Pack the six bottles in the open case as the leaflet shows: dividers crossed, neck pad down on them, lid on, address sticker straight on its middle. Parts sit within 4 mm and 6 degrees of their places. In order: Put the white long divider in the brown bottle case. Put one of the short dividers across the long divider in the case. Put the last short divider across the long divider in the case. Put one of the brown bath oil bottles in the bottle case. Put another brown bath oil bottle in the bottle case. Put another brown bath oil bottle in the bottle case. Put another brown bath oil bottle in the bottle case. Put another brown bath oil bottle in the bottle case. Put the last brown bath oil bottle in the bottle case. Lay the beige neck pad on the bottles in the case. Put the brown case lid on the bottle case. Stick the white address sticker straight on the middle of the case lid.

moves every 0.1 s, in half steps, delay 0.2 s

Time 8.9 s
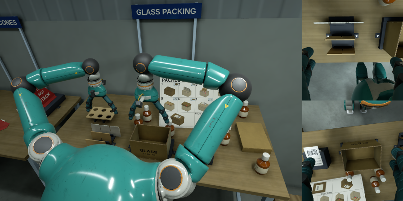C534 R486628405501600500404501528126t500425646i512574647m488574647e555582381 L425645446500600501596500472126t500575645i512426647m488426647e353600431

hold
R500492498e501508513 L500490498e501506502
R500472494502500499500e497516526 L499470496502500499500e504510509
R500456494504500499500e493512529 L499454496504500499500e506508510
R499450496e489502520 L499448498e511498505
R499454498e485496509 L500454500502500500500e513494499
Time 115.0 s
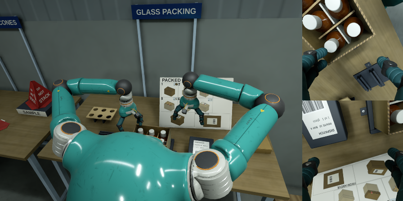C534 R532662439502599512404498527124t500429646i512572647m488570647e591607387 L458667439501600501425501434104t500561646i512441647m488438647e383614445

R502500499509436498500t500497499 L462508544500486500500e464492479
R500498500508436500500m500502500 L464506544500486500500t500504499
R502498500508434502500 L462506544500486500500t500502500
R502500500508434502500e516506479 L462508546500486500500
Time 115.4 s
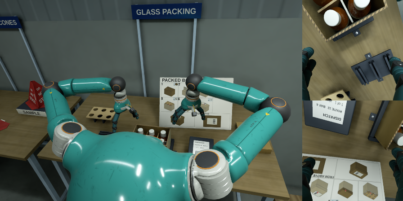C534 R531662439495598518402499478126t500425645i512574647m488574646e594609383 L450668449501600501433501426126t500574646i512426646m488426646e374613440

R502500500508434502500 L462508546501486502500
R502498500507436504500 L462508544501486502500
R502500500507436506500 L462510544500488500500
R503500503507436506500 L462508544500488500500
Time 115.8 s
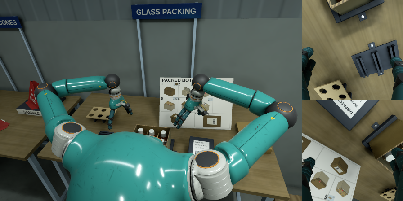C534 R532661439483597517425499433126t500425645i512574647m488574647e597611379 L441670459500600501441501419126t500575646i512426646m488426646e369613436

R501498502505434505500 L464508544500486500500
R501498502504434507500 L463510546500486500500
R501500502504438507500 L462510546500486500500
R501500502502442507500e493510511 L462508544500486500500
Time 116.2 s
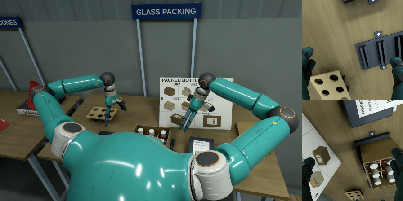C534 R532661439471595509466499406126t500425645i512574647m488574647e598616378 L433672469501600500450501414126t500575646i512426646m488426646e366614434

R500498502502448507500 L462508544502488500500
R500498502503458505500 L462508544502488500500
R500506502501470504500 L462510544500488502500
R500512502500484502500 L462510544500488502500
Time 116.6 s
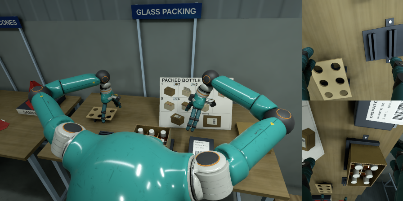C534 R532661439465594498505500400126t500425645i512574647m488574647e597618381 L424674479501600501459501409126t500575646i512426646m488426646e365614433

R500512500500494500500 L462510546500490500500
L462508544500490500500
L462508544502490500500
L462510544502490500500
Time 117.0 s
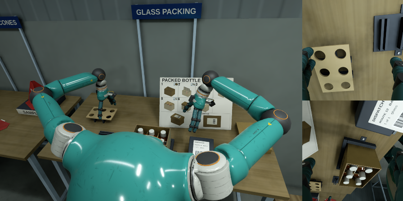C534 R532663440464593496513500401126t500425645i512574647m488574647e596620382 L417676488501600500465500406126t500575646i512426646m488426646e365616433

L462510544500490500500
L462510546500492500500
L464510544501492502500
L464508543501492502500
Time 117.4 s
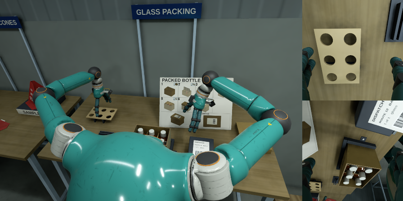C534 R532663439464593496513500401126t500425645i512574647m488574647e596620382 L408678500501600499473500404126t500575646i512426646m488426646e368618436

L471510534500494500500
L482514520
L491514510502498500500
hold
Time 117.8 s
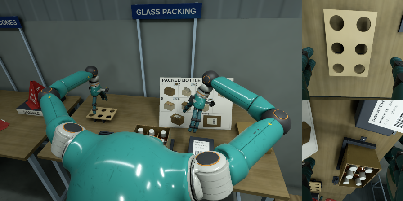C534 R532663440464593496513500401126t500425645i512574647m488574647e596620382 L402680507501600499478499403126t500575646i512426646m488426646e371620438

hold
hold
hold
L503526503t500498501i500503501m500502501
L505550503t500494502i500506502m500505502
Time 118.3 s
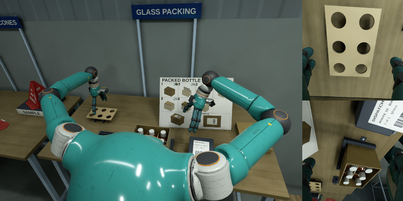C534 R532663439464593496513500401126t500425645i512574647m488574647e596620382 L401682507500600500478500402126t500575646i512426646m488426646e371621438

L503556503t500498501i500502501m500502501
L501548502t500496501i500503501m500503501
L502540500t500494502i500505502m500505502
L502530500t500500498i500501499m500501499
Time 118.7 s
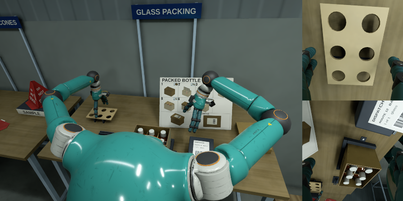C534 R532663440464593496513500401126t500425645i512574647m488574647e596620382 L402691508500600500478500402125t500572647i512430647m488429648e373626439

L500516500t500500498i500502499m500501499
Lt500501497m500500498
Lt500497499i500502499m500502499
Lt500496499i500503499m500503499
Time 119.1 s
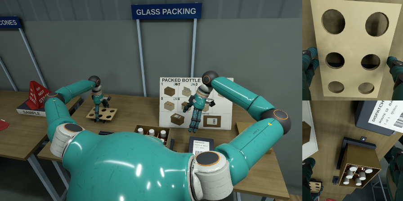C534 R532663440464593496513500401126t500425645i512574647m488574647e596620382 L402697508500600500478500402120t500570646i512433647m488432648e373628439

Lt500495500i500504500m500504500
Lt500496500i500504500m500504500
Lt500501500i500501500m500505500
Lt500498501i500503500m500502500
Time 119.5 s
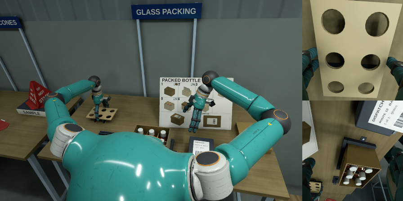C534 R532663440464593496513500401126t500425645i512574647m488574647e596620382 L402697508500600500478500402113t500566645i512435647m488435647e373628439

Lt500493502i500506501m500504501
Lt500487503i500509502m500506502
Lt500487503m500507502
Lt500487502i500510502m500509502
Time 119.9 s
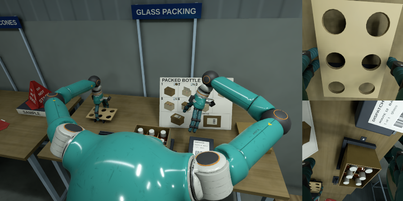C534 R532663439464593496513500401126t500425645i512574647m488574647e596620382 L402697508500600500478500402113t500566645i512437646m488437646e373627439

Li500511502
L500496500
L505476495m500510502e498480500
L514452487
L537436466
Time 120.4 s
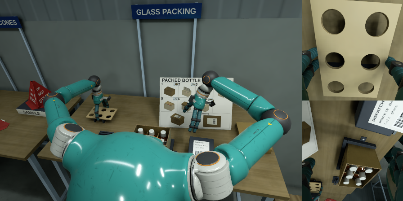C534 R531663440464593496513500401126t500425645i512574647m488574647e596620382 L402694508500600500478500402111t500564646i512437647m488436647e373626439

L559438445
L575440432
L583448426498500500500
L586456423
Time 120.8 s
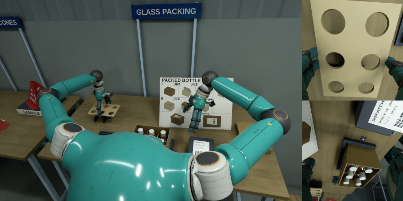C534 R532663439464593496513500401126t500425645i512574647m488574647e596620382 L412682499500600501478501402111t500565646i512437647m488437647e370620437

L586462421
L589466419
L591468420
L591472420
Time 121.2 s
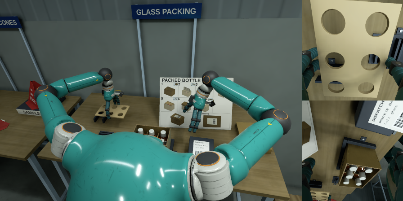C534 R531663439464593496513500401126t500425645i512574647m488574647e596620382 L433672479500600501478501402111t500565646i512437647m488437647e370615437

L591478420e543492527
L591482418e554492532
L593486418498500500500e563498535
R502500500 L592492420e574502535
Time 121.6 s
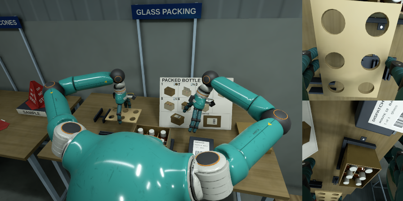C534 R531663439464593496513500401126t500425645i512574647m488574647e596620382 L453667461500600501478501402111t500565646i512437647m488437647e380613443

L591496420e582502533
L588502423e588504528
L579504431e585504522
L566506443
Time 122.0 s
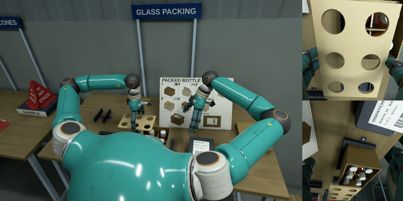C534 R532663440464593496513500401126t500425645i512574647m488574647e596620382 L473666443499600500478500402111t500565646i512437647m488437647e398614450

L551510453
L531512475
L513516489
L503512497
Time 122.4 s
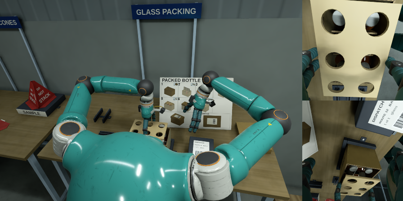C534 R532663440464593496513500401126t500425645i512574647m488574647e596620382 L484668433499600500478500402111t500565646i512437647m488437647e412615453

hold
hold
L500510500
L502518500502500500500
